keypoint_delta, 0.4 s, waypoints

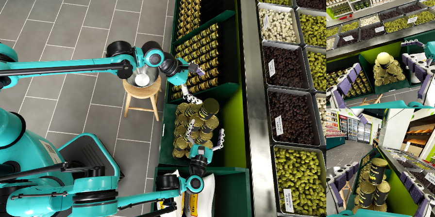R 243 799 241, 31 9 95, 95 0 -31, 116. L 194 680 357, 77 63 -13, -17 0 -99, 116. Camera 1759, 6 93 36, 100 -6 0

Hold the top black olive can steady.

R499570500 L500570500
